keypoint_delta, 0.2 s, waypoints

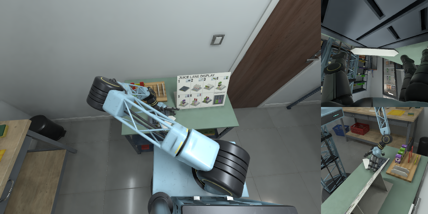R 56 1023 450, 55 71 -44, 62 1 78, 152, tips 0 -91 176, 30 125 157, 0 88 178, -30 125 157. Base. Camera 1069, 0 87 49, 100 0 0

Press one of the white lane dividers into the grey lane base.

R500510500500502501501500501t500500500i500500500m500499499r500500500 B500500500
